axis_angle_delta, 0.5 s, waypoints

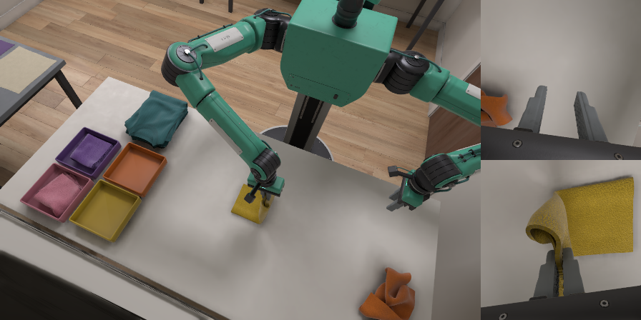R 565 -23 123, 0 15 -99, 1 -99 -15, 6. L 445 363 193, 9 -10 -99, -99 8 -9, 34. Base. Camera 977 18 1049, -47 -17 -86, -40 91 4

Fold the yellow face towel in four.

right position: 0.2 -4.0 -1.9; rotation: 0.99 0.00 -0.10 10.9; gripper: 0.5
left position: 0.0 0.0 0.0
base: 0.0 0.0 0.0
